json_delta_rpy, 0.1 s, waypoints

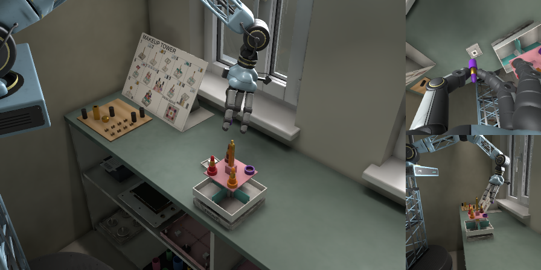R 743 15 226, -26 4 -96, -30 -95 4, 9, tips 0 -17 176, 30 94 177, 0 15 178, -30 95 177. Base. Camera 165 -1034 1009, 33 73 -59, 91 -41 0

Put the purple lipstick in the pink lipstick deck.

{"arm": {"position": {"x": 13.6, "y": -119.9, "z": 12.2}, "rotation": {"roll": -0.3, "pitch": 0.0, "yaw": -0.3}, "grip": 0.00, "thumb": {"thumb_x": 0.0, "thumb_y": 11.3, "thumb_z": -4.5}, "index": {"index_x": 0.0, "index_y": -0.1, "index_z": 0.1}, "middle": {"middle_x": 0.0, "middle_y": -17.6, "middle_z": -7.3}, "ring": {"ring_x": 0.0, "ring_y": -0.4, "ring_z": 0.2}}, "base": {"forward": 0.2, "left": 0.0, "turn_left": 0.0}}
